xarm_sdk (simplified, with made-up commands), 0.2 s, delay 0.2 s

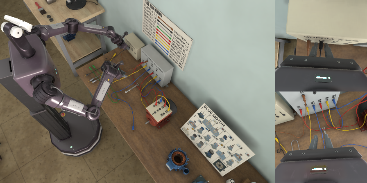R 576 -60 197, 59 2 -80, 3 -100 0, 23. L 721 274 85, 49 12 -86, 24 -97 0, 23. Base. Camera 332 -917 1520, 18 45 -87, 92 -38 0
right.set_servo_cartesian([576.2, -60.1, 196.7, -179.7, -36.4, 1.8])
right.set_gripper_position(181)
left.set_servo_cartesian([721.2, 274.2, 85.0, -179.8, -30.3, 13.9])
left.set_gripper_position(181)
base.move(0.0, 0.0, 0.0)

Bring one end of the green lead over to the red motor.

right.set_servo_cartesian([576.0, -59.7, 196.4, -179.7, -36.4, 1.8])
left.set_servo_cartesian([703.5, 270.4, 103.9, -179.8, -30.3, 13.9])
base.move(0.2, 0.0, 0.0)
